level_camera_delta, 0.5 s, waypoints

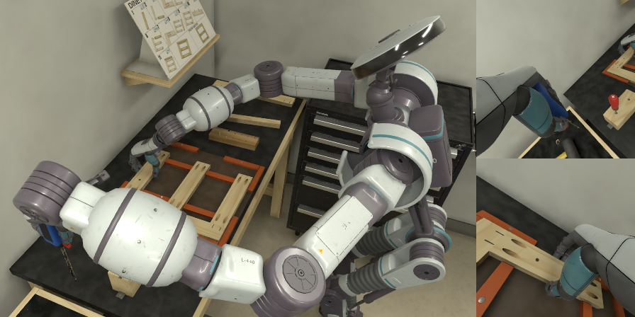R -325 1126 1180, 0 100 -2, -92 1 39, 52, tips 20 22 153, 29 94 155, 6 95 154. L -373 729 569, 0 100 1, 77 1 -64, 34, tips 28 -31 153, 29 -88 155, 6 -84 154. Base. Camera 1154, 2 66 75, 100 -3 0

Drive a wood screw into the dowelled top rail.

R500500500500500500502t500499500i500501500m500501500 L510508587500513500484t499465488i501525493m501513495 B500500500
